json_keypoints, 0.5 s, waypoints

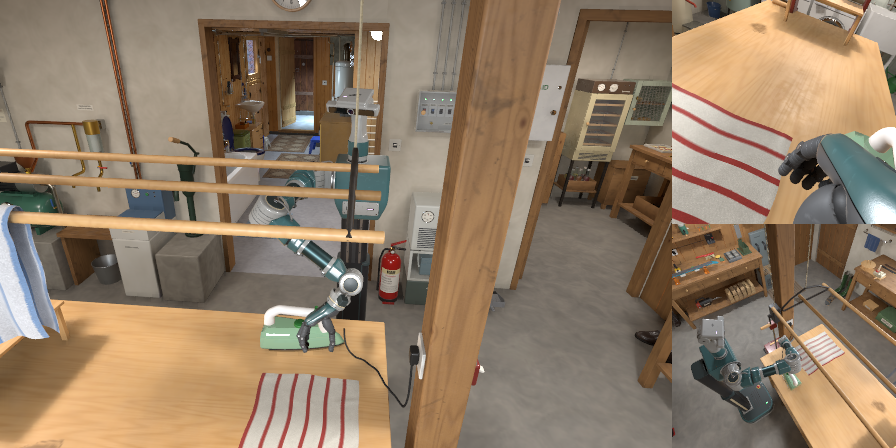R 557 -86 116, 32 8 -94, 0 -100 -9, 61, tips 15 9 125, 21 85 126, 4 85 125, -12 85 121, -28 87 109. Camera 1446 16 939, -90 -6 -42, -8 100 2
{"arm": {"points": [517.8, -96.1, 228.8, 556.8, -46.0, 119.2, 556.7, -126.7, 112.2], "thumb": [14.7, 8.7, 124.5], "index": [21.2, 84.6, 125.6], "middle": [3.5, 84.9, 125.1], "ring": [-12.3, 84.9, 121.4], "little": [-27.6, 87.0, 109.1]}}

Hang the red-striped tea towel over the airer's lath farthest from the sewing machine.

{"arm": {"points": [532.7, -107.5, 214.5, 572.2, -70.0, 100.0, 572.2, -151.7, 102.4], "index": [21.2, 84.8, 125.6], "little": [-27.5, 86.6, 108.9]}}
